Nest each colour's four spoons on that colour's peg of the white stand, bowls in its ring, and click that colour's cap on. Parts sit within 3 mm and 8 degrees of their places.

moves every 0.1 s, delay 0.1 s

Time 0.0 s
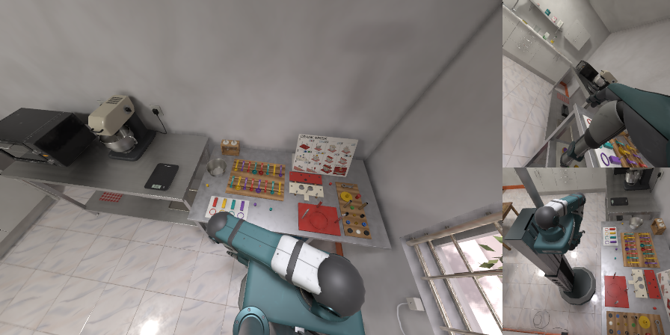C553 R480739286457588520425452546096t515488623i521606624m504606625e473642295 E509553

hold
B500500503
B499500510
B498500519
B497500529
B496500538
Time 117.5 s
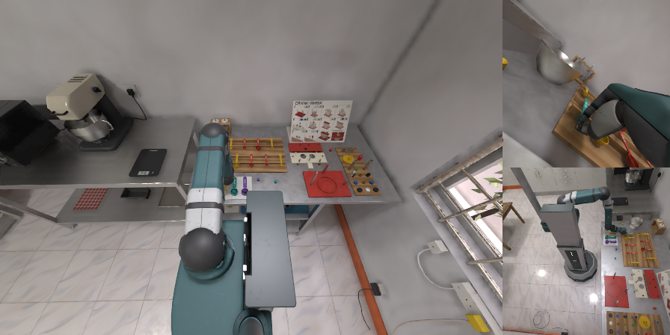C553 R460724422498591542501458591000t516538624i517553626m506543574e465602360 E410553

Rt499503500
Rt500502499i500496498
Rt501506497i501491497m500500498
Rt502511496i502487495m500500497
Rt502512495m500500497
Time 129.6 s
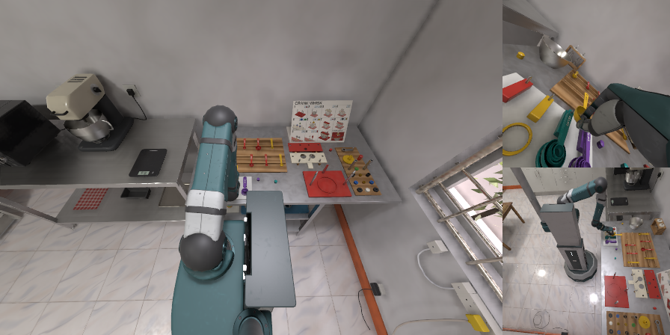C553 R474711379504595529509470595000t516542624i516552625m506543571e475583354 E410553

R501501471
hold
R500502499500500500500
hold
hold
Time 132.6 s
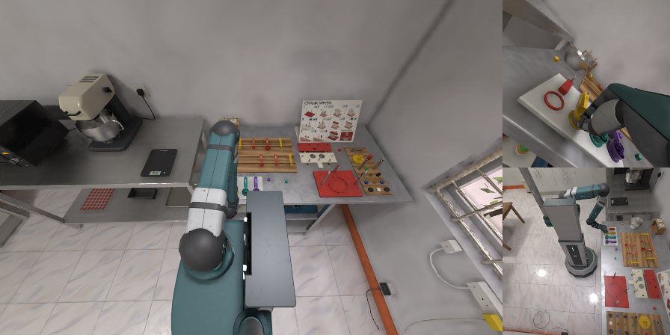C553 R473723369507595530504470595000t516542624i516552625m506543571e475599359 E410553

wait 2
Rt501506498i501494498
Rt500499500i500499500
Rt500497500i500503500
Rt500495500i500504500
Rt500494500i499507500m500500501
Ri499506500m500500502
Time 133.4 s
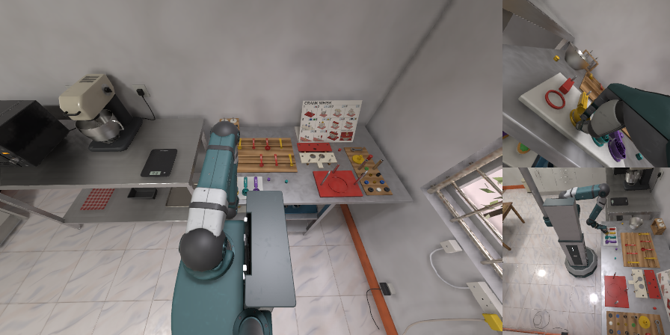C553 R473723369507595530504470595000t515538624i516555625m506543571e475599359 E410553

Ri499504500
Rm500500502
hold
hold
R500493500
R500485501
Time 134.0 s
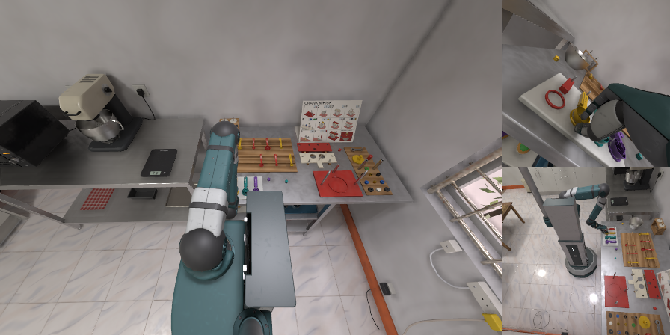C553 R473723369507595530504470595003t515534624i516560625m506543574e475598359 E410553

R500476509
R501471520499500500500
R502480534
R502493544499500501500
R501499549
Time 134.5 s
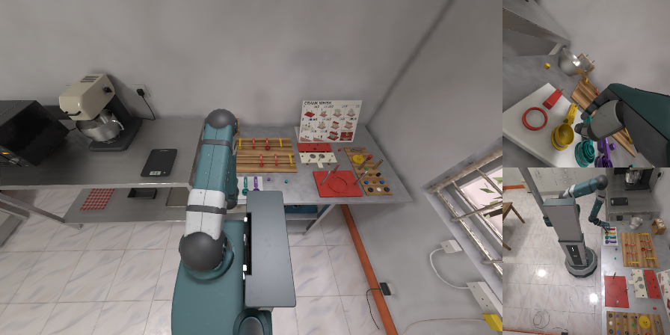C553 R474712381507595529504471595003t515534624i516560625m506543574e474583354 E410553

R501499550
R502499549499500500500
R502499549499500501500
R502499550
R502499550
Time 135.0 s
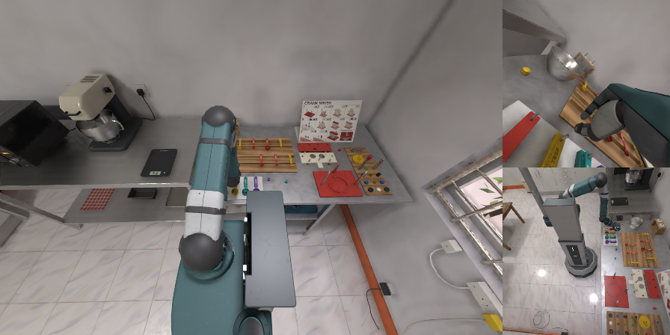C553 R475712408505596528504472596003t515534624i516560625m506543574e473582354 E410553

R502499549500500500500
R502500548
R502499549500500501500
R502500549
R502499549499500501500
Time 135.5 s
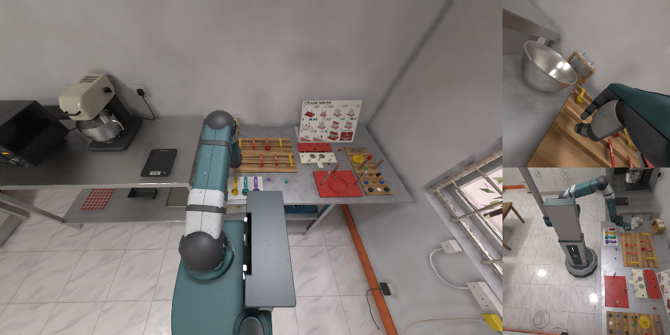C553 R476712435505596527505473596003t515534624i516560625m506543574e473590357 E410553

R502499549
R502500549
R501500546
R500500528
hold
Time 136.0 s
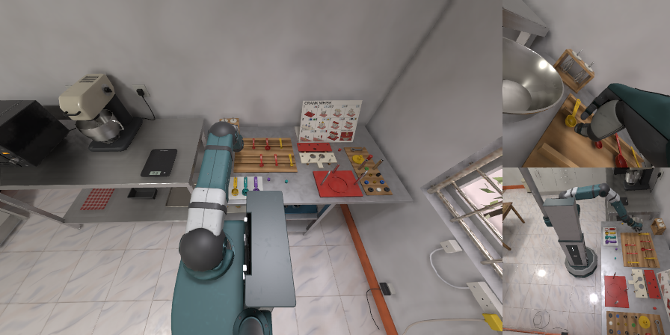C553 R477712460504597525505475597003t515534624i516560625m506543574e473603360 E410553

hold
R500500499
R500503500
R501517500500501501500
R501530500
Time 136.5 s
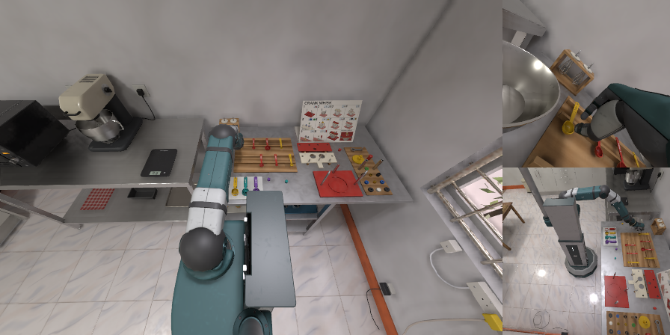C553 R477713461504597526505474596003t515534624i516560625m506543574e473606360 E410553

R500526500
R500515500
R500508499
R500507499
R500505500
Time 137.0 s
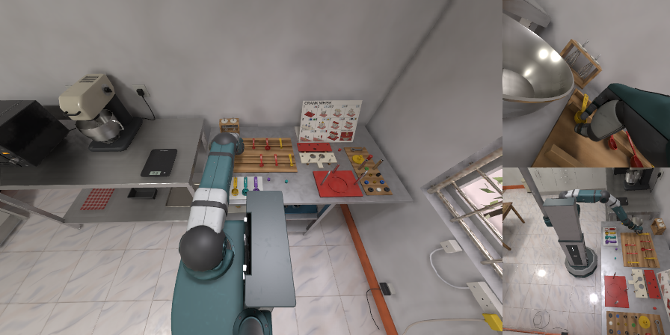C553 R477723461503597526506474596003t515534624i516560625m506543574e473614361 E410553

hold
hold
hold
Rt500505500i501495500
hold
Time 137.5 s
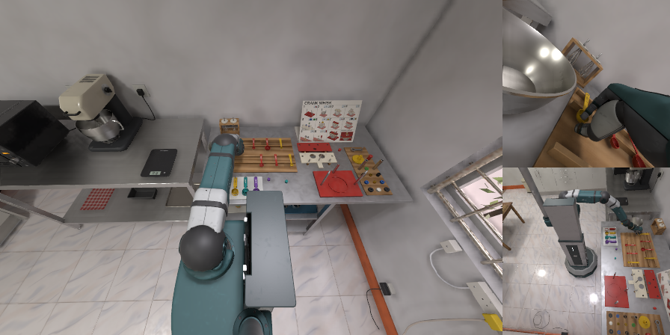C553 R477724461503597526506474596002t515534624i516560625m506543574e473615361 E410553

Rt500505500
Rt500505500i501495500
Rt500505500i500495500
hold
Rt500505498i500495498
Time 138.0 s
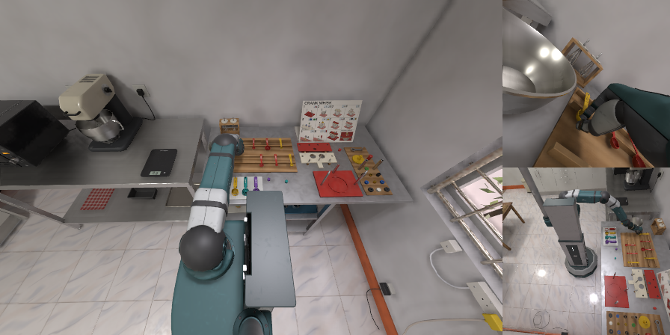C553 R477724461503597526506474596000t515540625i516554626m506543574e473615361 E410553

Rt501509496i502491496m500500497
Rt501513494i502487494
Ri502488495m500500497
Rm500500497
Rt502512496
Rt503512496
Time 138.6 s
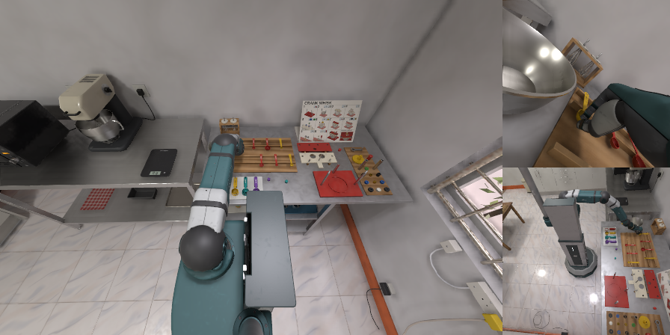C553 R477724461503597526506474596000t515542624i517552625m506543569e473615361 E410553

hold
hold
hold
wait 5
R500496500
R500491500
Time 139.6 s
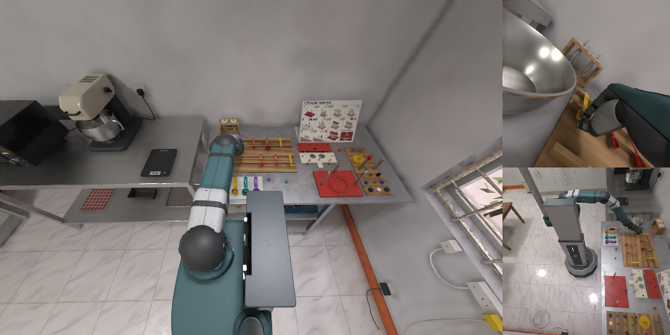C553 R477724461503597526506474596000t516541624i517552625m506543569e473614361 E410553

R500482499
R500476495
R499475480
R499480463499501501500
R498488453
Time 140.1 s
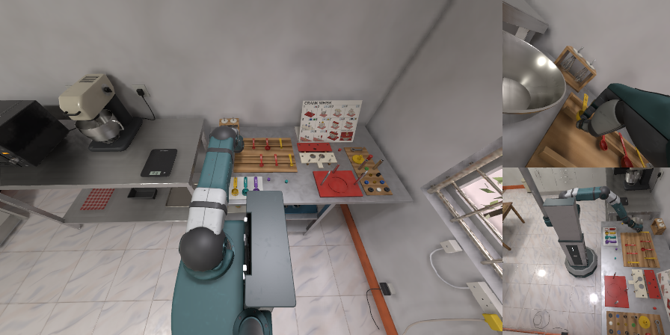C553 R477713455503597526506474596000t516542624i517552625m506543569e473598359 E410553

R498496449499501501500
R498499448499501501500
R498500448498501501500
R498500447498501501500
R498500447499501501500
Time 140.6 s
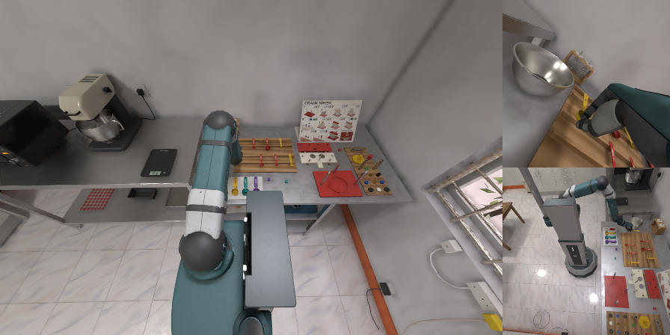C553 R476711427502597525508475597000t516542624i517552625m506543569e473584354 E410553

R498499448499501501500
R498500448499501501500
R498500447499501501500
R498500447498502501500
R498500448
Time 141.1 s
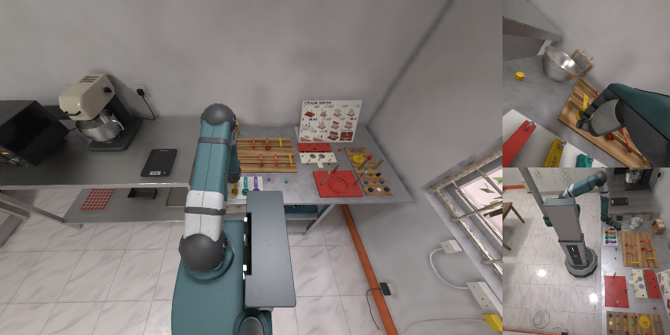C553 R474710398501597524511476597000t516542624i517552625m506543569e474578352 E410553

R498500448499501501500
R498500448499501501500
R498500452499501501500
R498500470
R499500490
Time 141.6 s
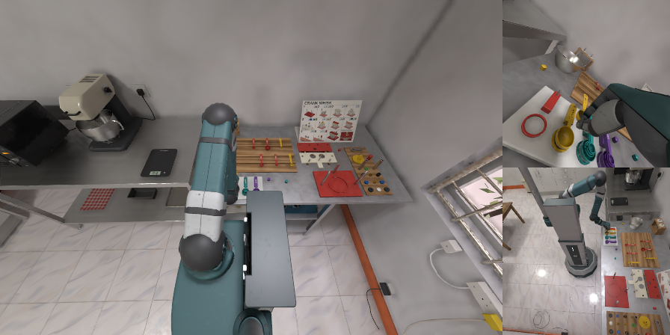C553 R473710372500598522514478597000t516542624i517552625m506543569e475579352 E410553

hold
hold
R500500500
R500501500
R500504500500498498500
R500507500501496495500
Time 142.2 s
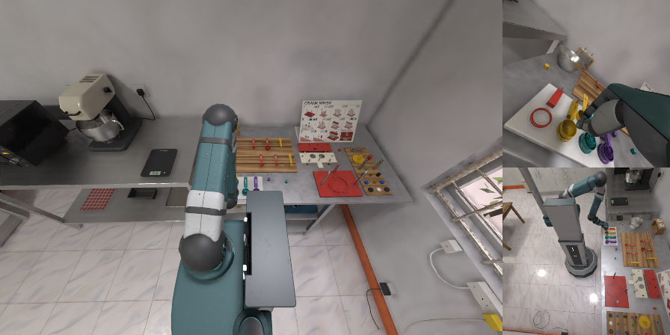C553 R473710371500598522513478597000t516542624i517552625m506543569e475580353 E410553

R500509499501495494500
R500509499501495495500
R500508500500497497500
R500507500500499499500
R500508500
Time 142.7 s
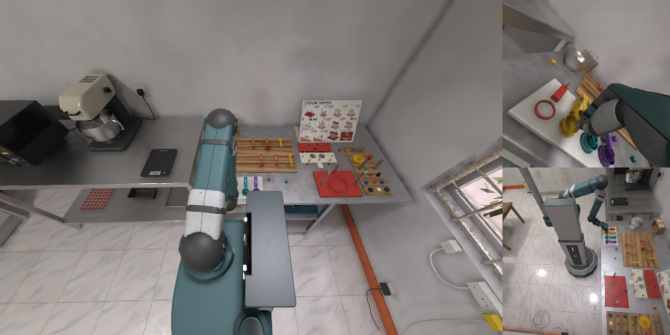C553 R473715371507597523504477597000t516542624i517552625m506543569e475586355 E410553

R500511500
R500511500
R500509499
R500505500
hold
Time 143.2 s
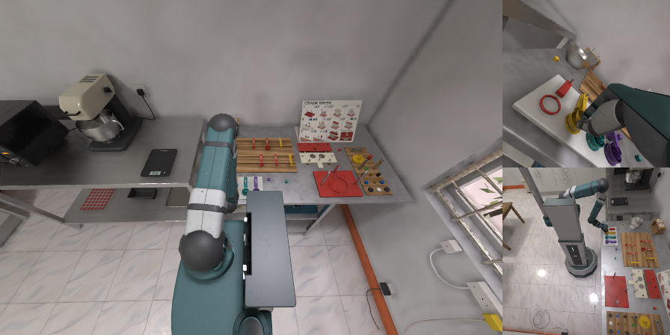C553 R473720370507597523504476597000t516542624i517552625m506543569e475591357 E410553

R500500500
hold
Rt502509497i502491497
Rt501503499i501497499
Rt500498500i500502500
Rt500496500i499504500
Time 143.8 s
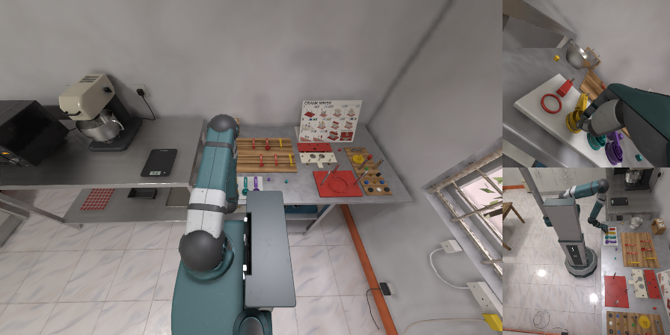C553 R473720370507597523504476597000t516541624i517554625m506543569e475591357 E410553

Rt500495500i499505500
Rt500493500i499506500m500500502
Ri499504500
Rt499497500m500500502
Rm500500502
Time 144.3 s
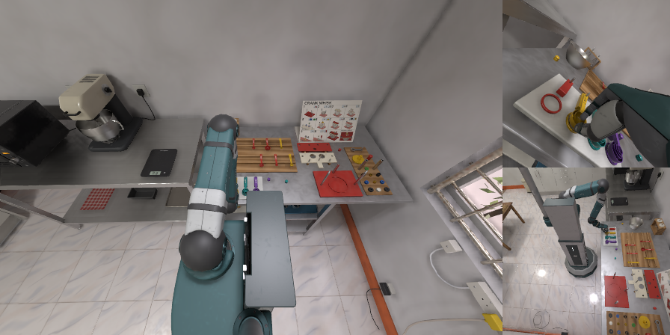C553 R473720370507597523504476597003t515533624i516560625m506543572e475591357 E410553

Rm500500502
Rm500500502
Rm500500502
hold
R500499500
R500493500
R500486502
R498480513501499500500
R495478526502499501500
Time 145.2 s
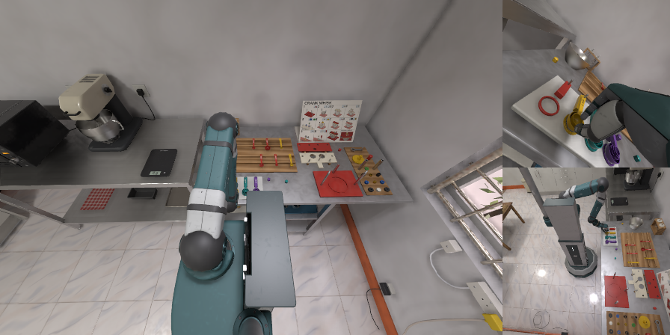C553 R473716372507597523504476597003t515533624i516560625m506543574e474585355 E410553

R492487538502499502500
R491497546503498502500
R491502549503498501500
R491502550503498501500
R490502549504499502500
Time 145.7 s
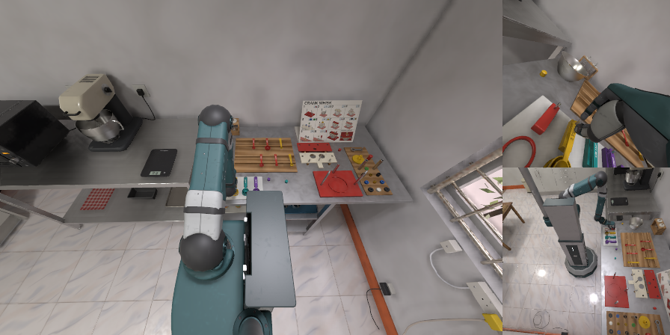C553 R469712395503596528502472596003t515533624i516560625m506543574e470582354 E410553

R490502549504499502500
R490502549503499501500
R491502546503499501500
R494501528
R498500509
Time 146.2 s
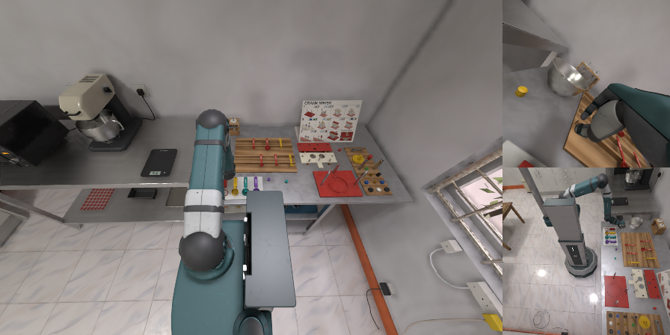C553 R464713420500594533501467594003t515533624i516560625m506543574e467587356 E410553

R500499500501500500500
hold
hold
B495500500
B486500500
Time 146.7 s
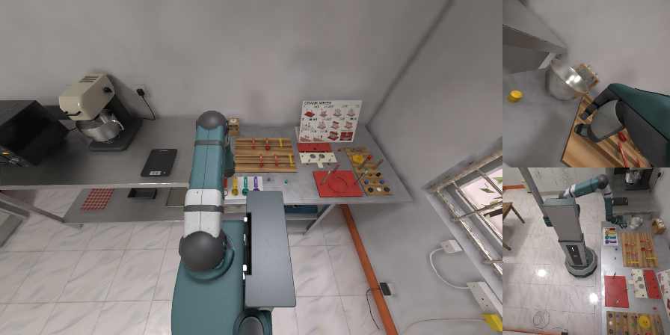C553 R464713421500594534501466594003t515533624i516560625m506543574e468587356 E410553

B476500500
B467500500
B459500500
B451500500
B444500500
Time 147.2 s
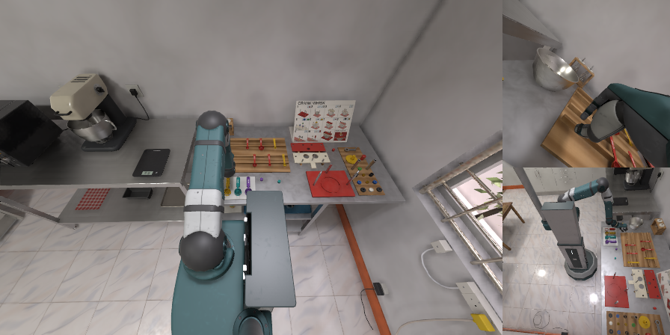C553 R464713421500594534501466594003t515533624i516560625m506543574e471588356 E410553

R501500500 B439500500
B435500500
B433500500
B432500500
B432500500
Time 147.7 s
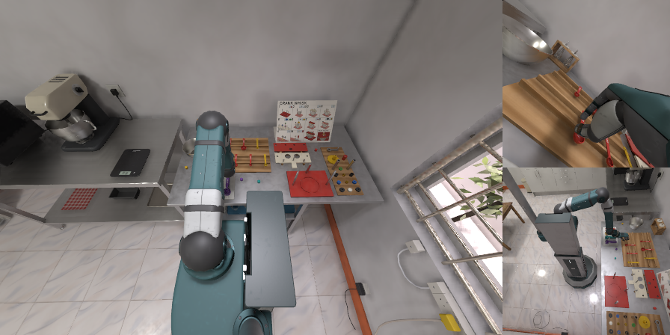C553 R464713421500594534501466594003t515533624i516560625m506543574e471588356 E410553

B434500500
B438500500
B443500500
B449500500
B456500500
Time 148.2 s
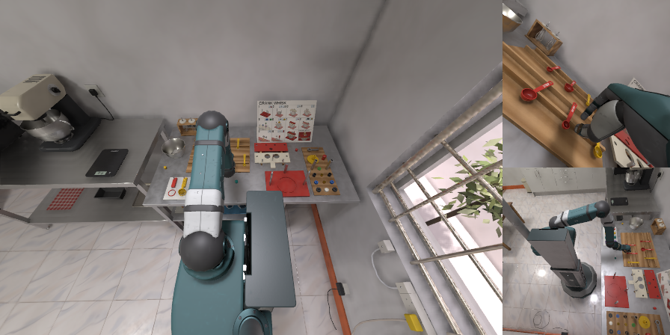C553 R464713421500594534501466594003t515533624i516560625m506543574e469588356 E410553

B464500500
B474500500
B483500500
hold
hold
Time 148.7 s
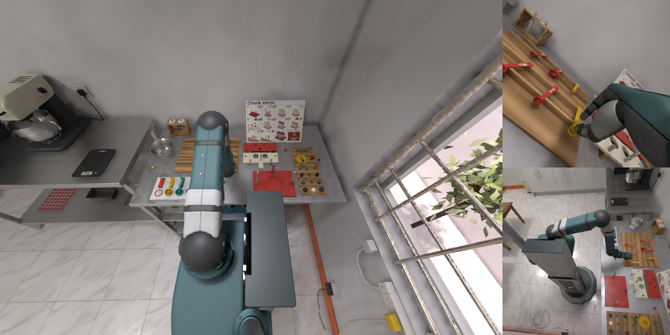C553 R463713421500594534501466594003t515533624i516560625m506543574e467588356 E410553

hold
hold
hold
hold
hold
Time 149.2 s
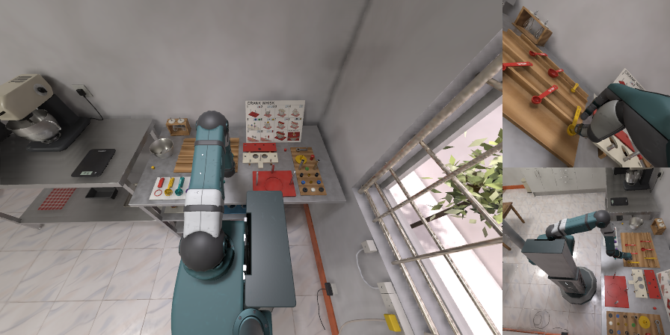C553 R464713421500594534501466594003t515533624i516560625m506543574e467588356 E410553

hold
hold
R504514501500500499500
R507526501
R505523501
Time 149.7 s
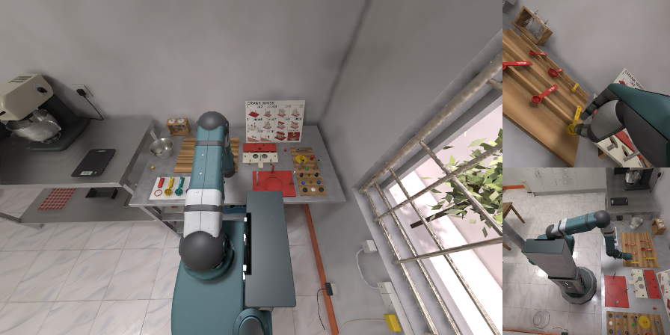C553 R465717422501594534500466594003t515533624i516560625m506543574e468593358 E410553

R502513500500500500500
R500507499
R500506499
R500505500
R500504501
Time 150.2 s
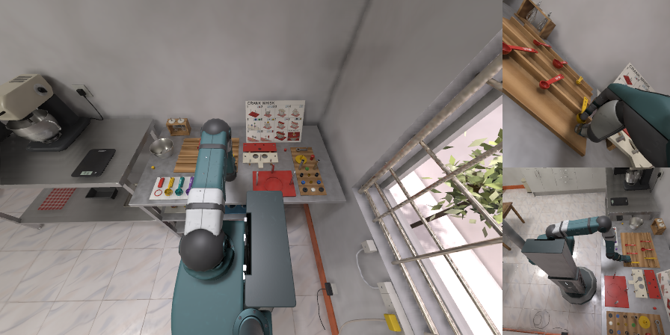C553 R466724421501594534501466594003t515533624i516560625m506543574e468598359 E410553

R500502500
hold
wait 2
R500499501t500504500i500495500
R500499502
Rt500504500i501495500
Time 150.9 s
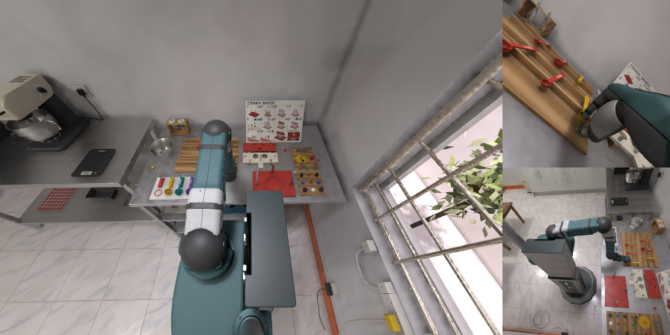C553 R466724422501594534501466594001t515535624i516558626m506543574e468598359 E410553

Rt500504500i501495500
R500500500i501495500
Rt500504500
Rt500504500
Rt500504499i500495498
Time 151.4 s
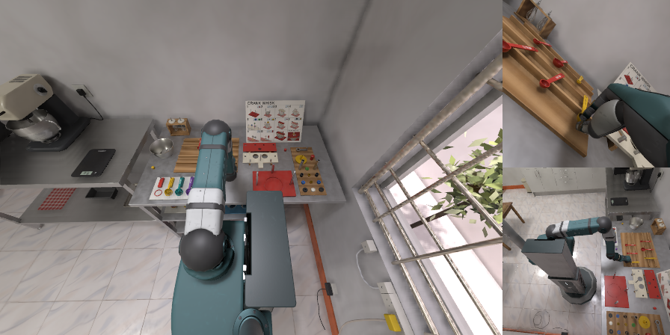C553 R466724422501594534501466594000t515539624i517553626m506543574e468598359 E410553

Rt501508497i501490496m500500497
Rt501512495i502486494
Rt502512495m500500497
Rt502513495m500500497
Rm500500497
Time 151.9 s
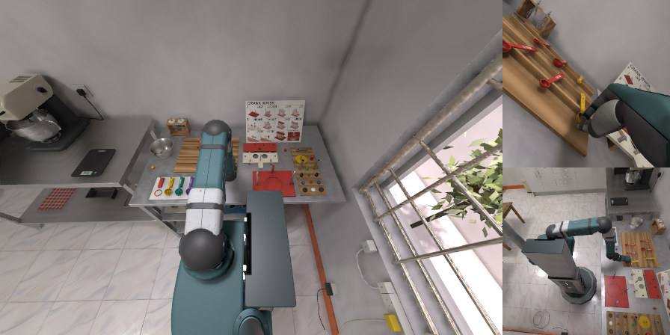C553 R466724422501594534501466594000t515540624i517551625m506543571e468598359 E410553

Rm500500497
hold
Rt503512496m500500497
hold
hold
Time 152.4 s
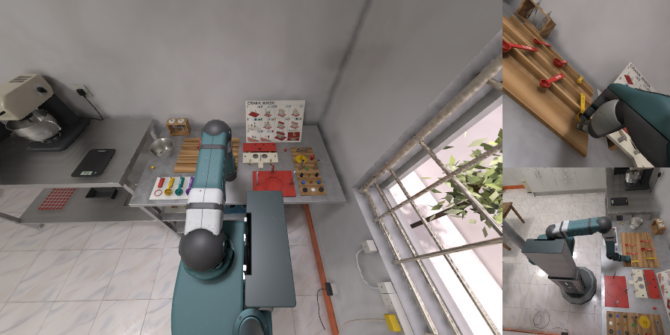C553 R466724422501594534501466594000t515540624i517551625m506544566e468598359 E410553

Rt503512496i502488496
hold
hold
hold
hold
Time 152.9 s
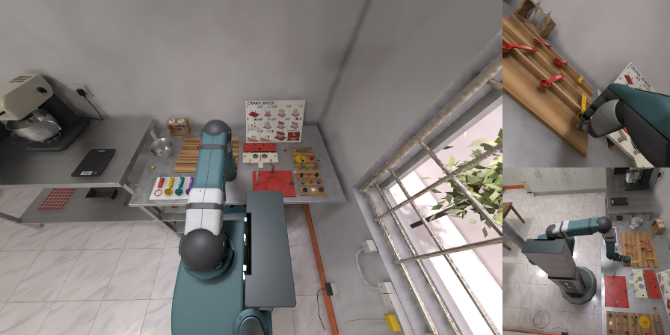C553 R466724422501594534501466594000t516539624i517550625m506543566e468598359 E410553

hold
hold
R500496500
R500491500
R500482499
R501475495
